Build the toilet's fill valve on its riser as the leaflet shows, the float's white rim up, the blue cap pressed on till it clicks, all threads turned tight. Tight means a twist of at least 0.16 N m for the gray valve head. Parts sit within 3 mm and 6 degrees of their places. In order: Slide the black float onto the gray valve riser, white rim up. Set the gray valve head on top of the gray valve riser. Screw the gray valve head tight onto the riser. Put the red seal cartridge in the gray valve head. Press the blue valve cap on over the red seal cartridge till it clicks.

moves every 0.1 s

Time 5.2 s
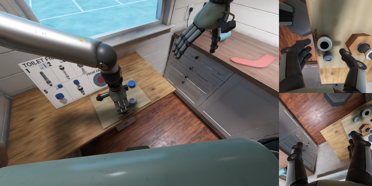C555 R550558343500600501401500489126t500425645i523574647m500574647r477574647e593483279 L471625320500600500458500591079t500549645i523453647m500453647r477452647e406519306

L504500499e506498502
hold
hold
hold
hold
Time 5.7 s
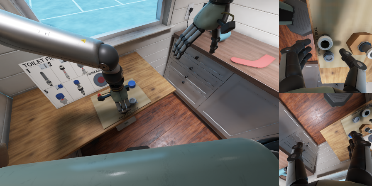C555 R550558343500600501401500489126t500425645i523574647m500574647r477574647e594484279 L471626320500600500458500591079t500549645i523453647m500453647r477452647e407519307

hold
hold
L499498498
hold
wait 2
